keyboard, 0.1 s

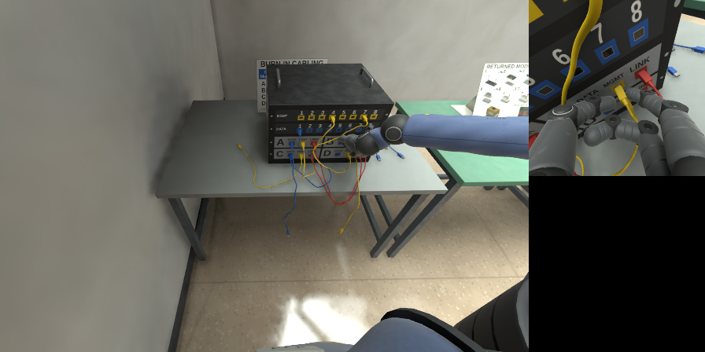R 382 640 791, 14 64 75, 83 34 -44, 0, tips 0 -13 169, 15 23 178, -15 -25 119. Base. Head -14 46. Camera 1572, 0 72 69, 100 1 0

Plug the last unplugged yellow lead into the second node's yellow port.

> s2 i1 e1 j1 index 0 3 1
